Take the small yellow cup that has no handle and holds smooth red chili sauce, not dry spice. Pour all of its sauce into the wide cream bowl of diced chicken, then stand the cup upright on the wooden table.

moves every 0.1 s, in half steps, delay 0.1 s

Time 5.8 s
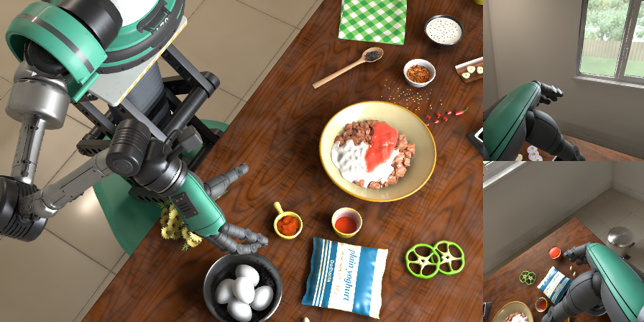C561 R489741362568563538521532408096t515488623i521606624m504606625r487607622l472604602e387760370 L560726465536559428410542489096t515512623i521394624m504394625r487393622l472396602e523773554

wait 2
Ri501500500r500489501l500498501
Ri502500500m501500500r500458494l502476507
Ri502500500m502500500r502437467l506446496
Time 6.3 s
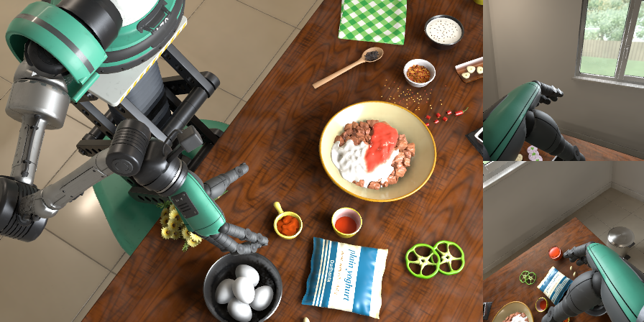C561 R489741362568563538521533408096t515488623i521606624m504606625r487604622l472604603e387760370 L560726465536559428410542489096t515512623i521394624m504394625r487393622l472396602e523773554

Rm502500500r503450448l507440468
Rl505462455
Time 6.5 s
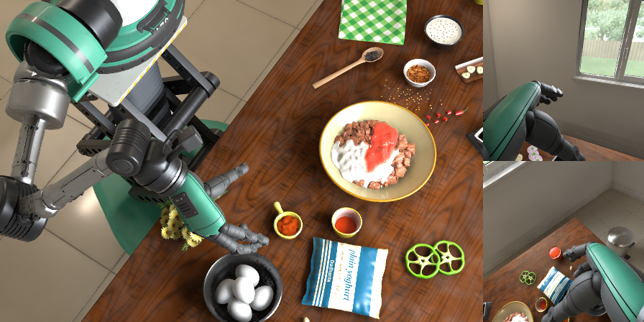C561 R489741362568563538521533408096t515488623i523605624m505606625r488561613l474576609e387760370 L560726465536559428410542489096t515512623i521394624m504394625r487393622l472396602e523773554

Rl501489465
Rl500500486
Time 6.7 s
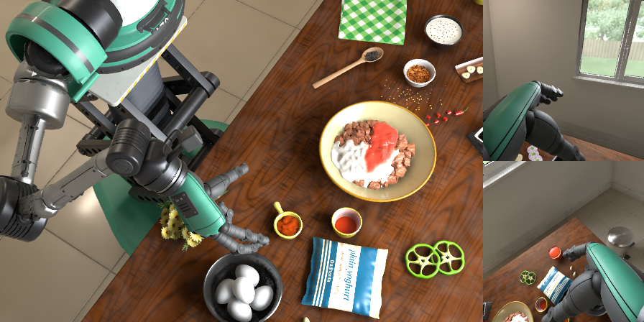C561 R489741362568563538521533408096t515488623i523606624m506606625r490539575l479538576e387760370 L560726465536559428410542489096t515512623i521394624m504394625r487393622l472396602e523773554

Ri500498501r500501495l500501494
R506516505498498499500t500506501i500491501m500494500
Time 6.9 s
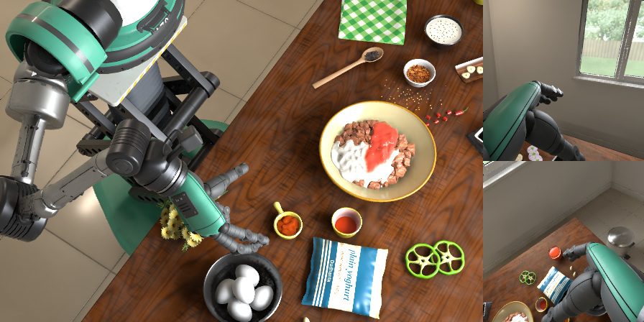C561 R489741362568563538521532408096t515488623i523606624m506606625r490539571l478538563e387760370 L560726465536559428410542489096t515512623i521394624m504394625r487393622l472396602e523773554

R517542514495494496500t500511501i500486501m500488500
R528568519492490494500t500512501i501488500m500488500
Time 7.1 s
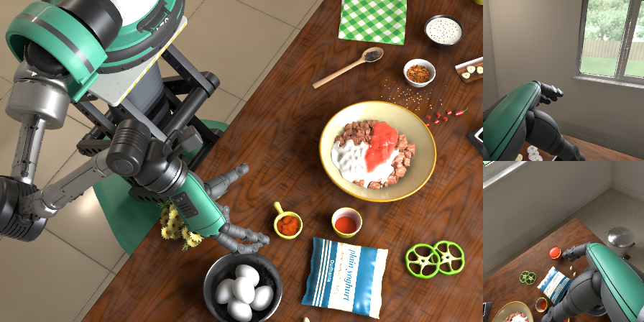C561 R490742362568563538522532408096t515489623i523602625m506605625r490540567l478538560e387760371 L560726465536559428410542489096t515512623i521394624m504394625r487393622l472396602e523773554

R536586525491486493500t500511500i501497500m500488500
R541596529488484493500t500505500i500497500m500495500
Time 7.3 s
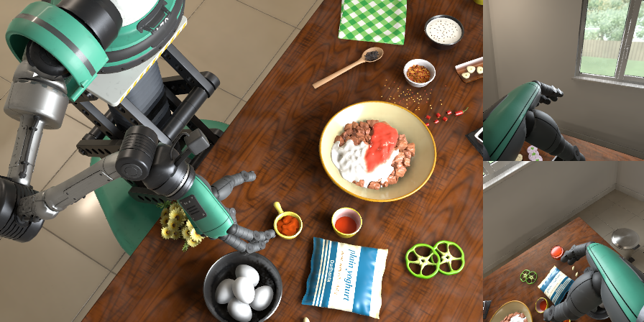C561 R492749364568563538525529408081t515498624i523592626m506596625r490540566l479539560e384763371 L560726465536559428410542489096t515512623i521394624m504394625r487393622l472396602e523773554

R542600530488484493500t500501500i500499500m500499500
R542602530489486491500t500509501i500494500m500497500r500500499l500501499
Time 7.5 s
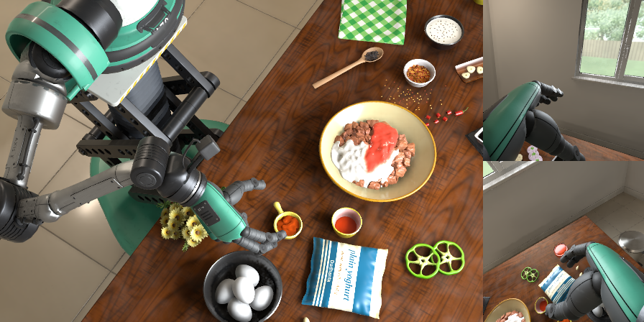C561 R497759367567563540531525408072t515503624i524591626m506590625r490540566l479539560e382765372 L560726465536560428410542489096t515512623i521394624m504394625r487393622l472396602e523773554

R542602530489486491500t500502500i500499500m500498500r500500499l500501500
R542602530489484491500t500507500i500498500m500496500l500500499
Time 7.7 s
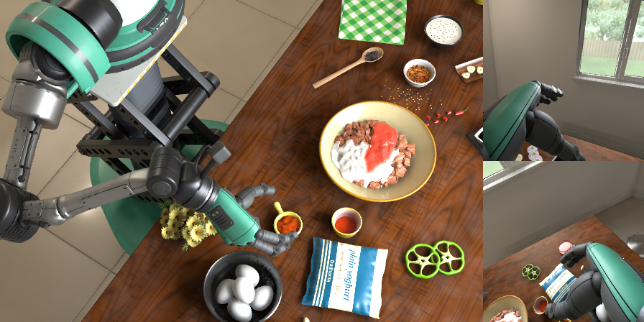C561 R501770370566563541537520409070t515504625i524589626m506590625r490540566l478539560e381768373 L560726465536560428410542489096t515512623i521394624m504394625r487393622l472396602e523773554

R542602530489484491500t500498500i500501500m501500500r500500501l501500500
R541604529489486491500t500498500
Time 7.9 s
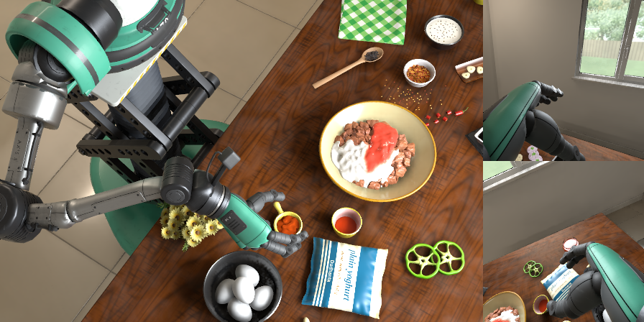C561 R505780374566562542543515411065t515508625i524588626m506588625r490540566l478539559e381772374 L560726465536560428410542489096t515512623i521394624m504394625r487393622l472396602e523773554

R541602529489486491500m500501500
R542602530489484491500
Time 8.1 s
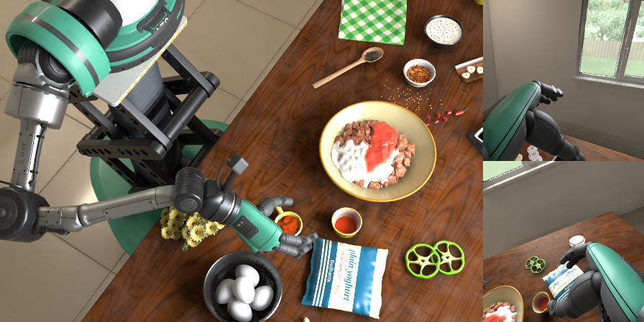C561 R510791377565562543548510413066t515507625i524588626m507588625r490540566l479539559e382777375 L560726465536560428410542489096t515512623i521394624m504394625r487393622l472396602e523773554

R542604530489484491500
R542602528489486491500
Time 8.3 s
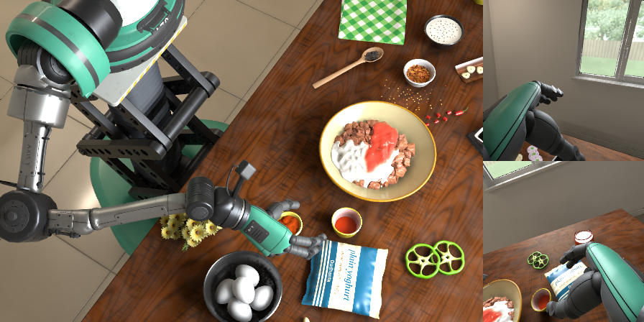C561 R514801380565562545553505416067t515506625i524588626m506588625r490540566l479539559e385783377 L560726465536560428410542489096t515512623i521394624m504394625r487393622l472396602e523773554

R539598525489488491500
R533588523491492495500
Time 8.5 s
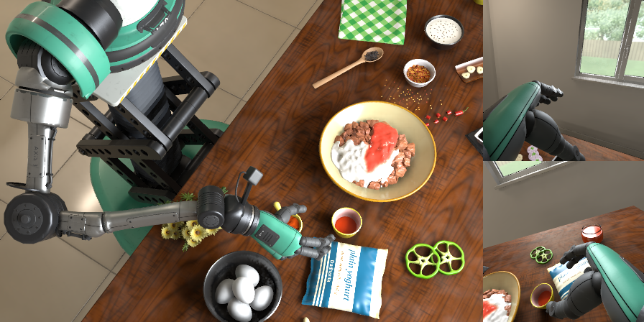C561 R518812383564561546558501419067t515506625i524588626m506588625r490540566l479539559e388788380 L560726465536560428410542489096t515512623i521394624m504394625r487393622l472396602e523773554

R526570518494496498500
R517544511 L499498502
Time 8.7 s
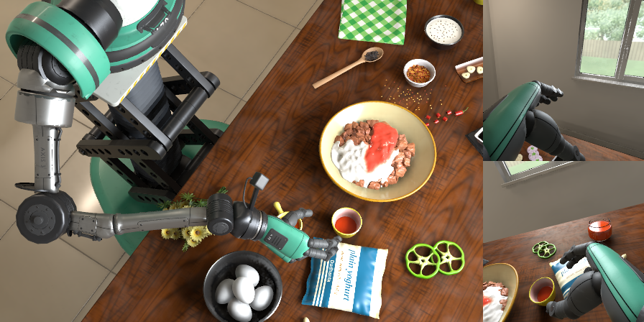C561 R522822386564562547561497421067t515506625i524588626m506588625r490540566l479539559e391793382 L560726465536560428410542489096t515512623i521394624m504394625r487393622l472396602e523773554

R506520505
R502502501
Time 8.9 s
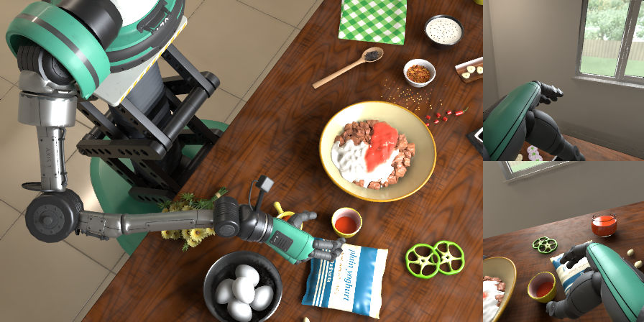C561 R524827387563562546562496422067t515506625i524588626m506588625r490540566l479539559e393796384 L560726465536560428410542489096t515512623i521394624m504394625r487393622l472396602e523773554

hold
hold
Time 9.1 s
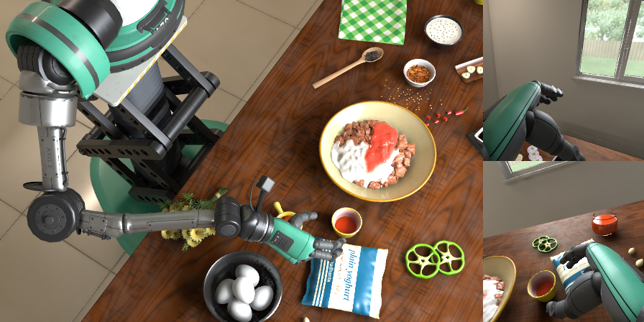C561 R524827388564562546562496421067t515506625i524588626m506588625r490540566l479539559e393796385 L560726465536559428410542489096t515512623i521394624m504394625r487393622l472396602e523772554

hold
hold
R500498500
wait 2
R504500501
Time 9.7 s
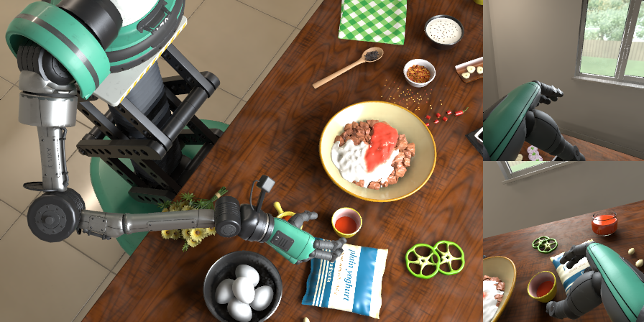C561 R524827387564562546561496421067t515506625i524588626m506588625r490540566l479539559e393796385 L560726465536559428410542489096t515512623i521394624m504394625r487393622l472396602e523773554

R520506510498500506500
R536514523493500512500
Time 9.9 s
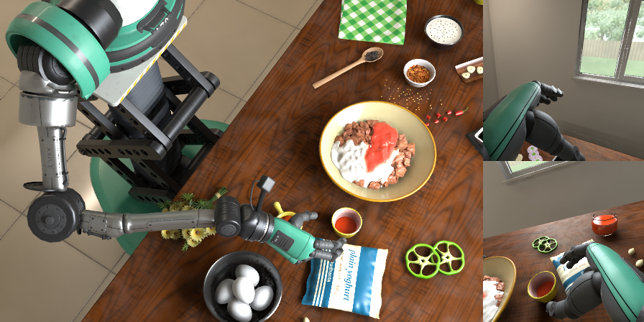C561 R524827387564562546561496421067t515506625i524588626m506588625r490540566l479539559e393796385 L560726465536560428410542489096t515512623i521394624m504394625r487393622l472396602e523773554

R545524530489500517500
R544530529486500517500
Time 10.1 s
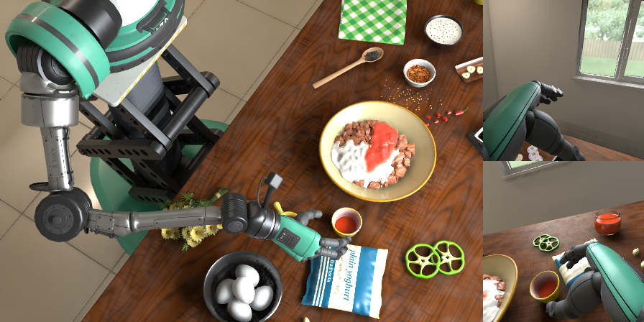C561 R527828389562564545562496421067t515506625i524588626m506588625r490540566l479539559e398797386 L560726465536560428410542489096t515512623i521394624m504394625r487393622l472396602e523772554

R534528524489500514500
R524524518491500511500
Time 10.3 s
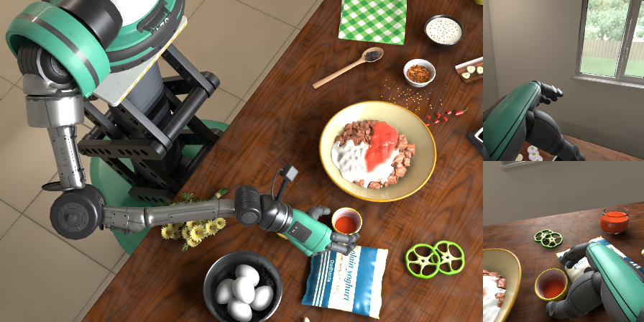C561 R533832392557571542562497422067t515506625i524588626m506588625r490540566l479539559e404799388 L560726465536560428410542489096t515512623i521394624m504394625r487393622l472396602e523772554

R511514509
R503504502
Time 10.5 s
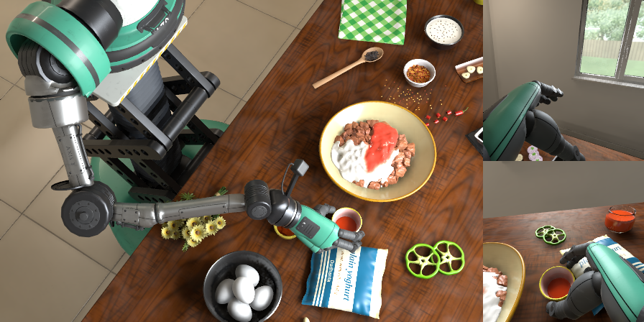C561 R535835394554574540562497422067t515506625i524588626m506588625r490540566l479539559e408800389 L560726465536560428410542489096t515512623i521394624m504394625r487393622l472396602e524772554

hold
hold
Rt500504500i500495500m500494500
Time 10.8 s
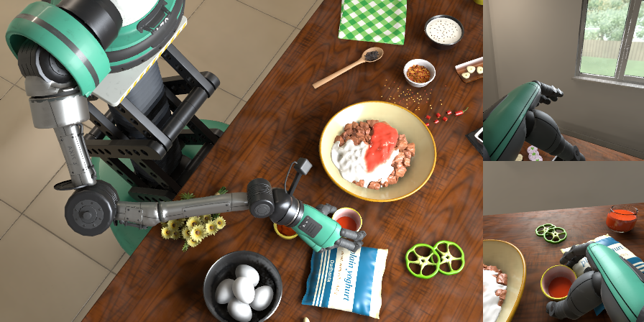C561 R536836395553575539562497422067t515506625i524588626m506588625r490540566l479539559e409800390 L560726465536559428410542489096t515512623i521394624m504394625r487393622l472396602e523773554

Rt500510500i500490500m500489500
Rt500511500i500489500m500488500
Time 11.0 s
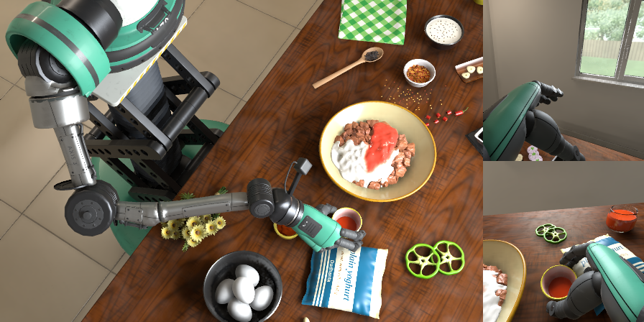C561 R536836395553575539562497422062t515508625i524585626m506585625r490540566l479539559e409800390 L560726465536559428410542489096t515512623i521394624m504394625r487393622l472396602e523773554

Rt500498500i500498500m500495500
Rt500502500m500500499r500500499
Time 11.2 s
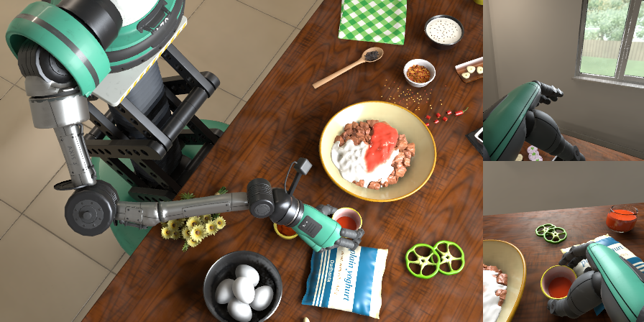C561 R536836395553575539562497422056t515510625i524582626m506579626r490540566l479539559e409800390 L560726465536559428410542489096t515512623i521394624m504394625r487393622l472396602e523773554

Rt501509499i499497499m500498499r500500498l500500499
Rt501516499i499495500m500496499r500500497l500500497
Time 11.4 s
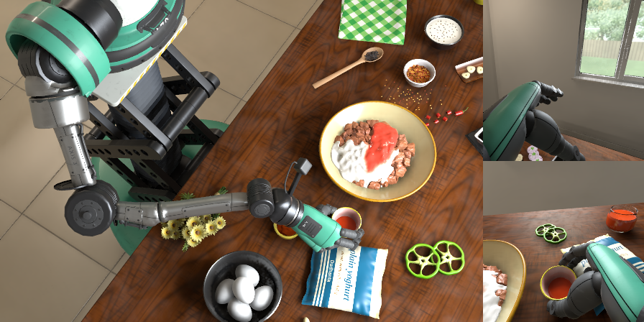C561 R536836395553575539562497422057t515509625i524582626m506579625r490540566l479539559e409800390 L560726465536560428410542489096t515512623i521394624m504394625r487393622l472396602e523773554

Rt501515499i499494500m500494499r500500497
Rt501515498i499491499m500492498r500500497l501500497
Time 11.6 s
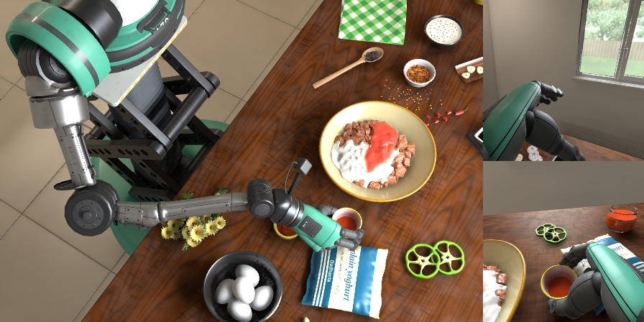C561 R536836395553575539562497422055t515511625i524583626m506580625r490540564l479539557e409800390 L560726465536560428410542489096t515512623i521394624m504394625r487393622l472396602e523773554

Rr500500497
Rr500500497l500501498
Rm500493499r500500497l500500498
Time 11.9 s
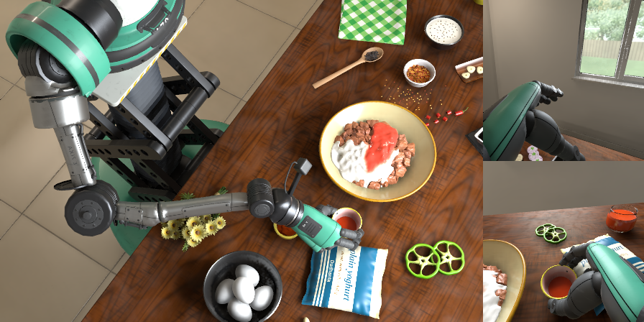C561 R536836395553575539562497422054t515511624i523581625m506579625r490540561l479539555e409800390 L560726465536560428410542489096t515512623i521394624m504394625r487393622l472396602e523773554

hold
R500486500t501516499r500501497l500501498
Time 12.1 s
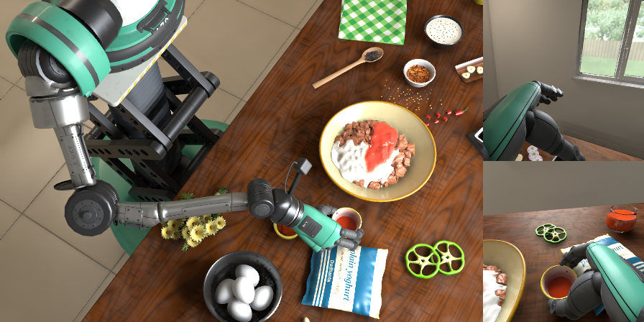C561 R536836395553575539562497422054t515511624i523581625m506579625r491540560l479540554e409800390 L560726465536560428410542489096t515512623i521394624m504394625r487393622l472396602e523773554

R500464500500496500500
R503440502500488500500
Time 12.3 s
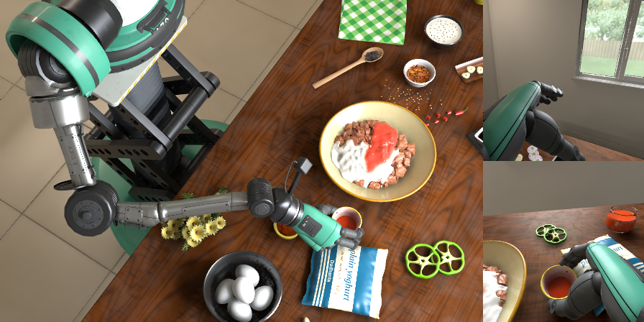C561 R536834395553575539562497422054t515511624i523581625m506579625r491540558l479540553e409800389 L560726465536560428410542489096t515512623i521394624m504394625r487393622l472396602e523773554

R505424506500476500500i500493500r499501499l500501499
R511422516500468500500
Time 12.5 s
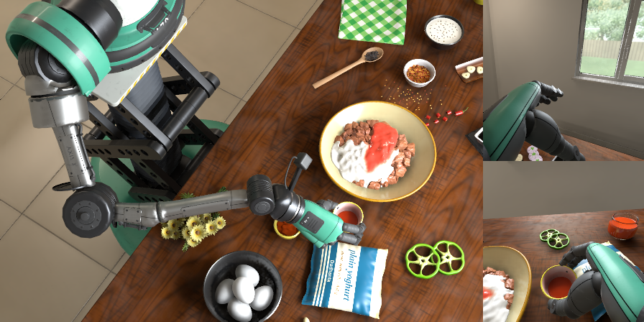C561 R536827395551575542566497425054t515511624i523581625m506579625r491541557l479541552e409797387 L560726465536559428410542489096t515512623i521394624m504394625r487393622l472396602e523773554

R518430526497462500500
R522448537492460501500r500501499l500500499
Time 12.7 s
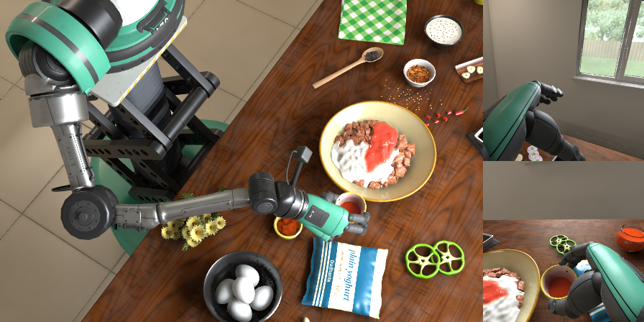C561 R537819397545575548575497434054t515511624i524582626m506579625r490541557l478542552e411792384 L560726465536559428410542489096t515512623i521394624m504394625r487393622l472396602e523772554

R526464545487462500500
R526476548482466501500
